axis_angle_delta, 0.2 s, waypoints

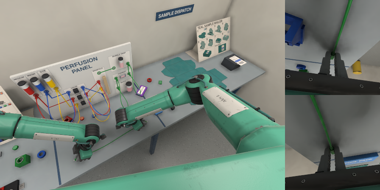R 504 -84 20, 20 -55 -81, 95 32 1, 10. L 360 288 22, -18 55 -82, -95 -31 1, 10. Base. Camera 131 -11 760, 62 -10 -78, -17 -99 0

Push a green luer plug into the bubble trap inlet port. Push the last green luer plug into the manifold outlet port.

right position: -0.1 0.2 2.5; rotation: 0.17 -0.01 0.98 2.5; gripper: 0.0
left position: 0.2 -0.3 2.5; rotation: -0.02 0.03 -1.00 2.5; gripper: 0.0
base: 0.0 0.0 0.0
